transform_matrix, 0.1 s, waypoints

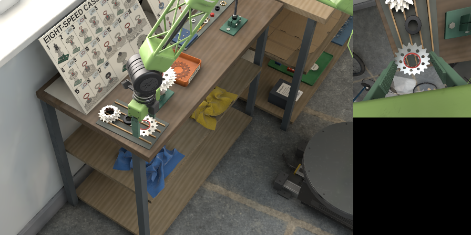R 910 129 60, 4 -2 -100, -59 -81 0, 82. Base. Camera 931 1212 1427, -7 -63 -78, -99 10 1
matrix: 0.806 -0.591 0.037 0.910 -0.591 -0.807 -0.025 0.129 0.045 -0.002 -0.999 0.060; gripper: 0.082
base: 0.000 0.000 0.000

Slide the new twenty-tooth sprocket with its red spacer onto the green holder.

matrix: 0.806 -0.591 0.036 0.910 -0.591 -0.806 -0.024 0.119 0.044 -0.002 -0.999 0.146; gripper: 0.076
base: 0.000 0.000 -0.001
